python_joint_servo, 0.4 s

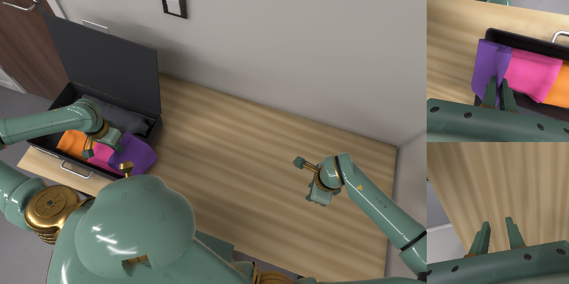R joints 124 68 -123 124 -114 93 -65, 395 -314 992, 1 0 -100, 100 0 1, 30. L joints 81 88 -88 133 113 -85 68, 323 324 940, 0 -21 -98, 1 98 -21, 8. Torso joints 330. Base. Camera 76 -100 1838, 39 13 -91, 36 -93 2
right.servo_j([2.164, 1.180, -2.145, 2.157, -1.991, 1.620, -1.135])
right.gripper.move(0.030)
left.servo_j([1.421, 1.529, -1.542, 2.325, 1.967, -1.480, 1.190])
left.gripper.move(0.008)
torso.move(0.330)
base.move(0.000, 0.000, 0.000)

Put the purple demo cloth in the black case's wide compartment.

left.servo_j([1.376, 1.574, -1.564, 2.233, 1.968, -1.386, 1.008])
left.gripper.move(0.007)
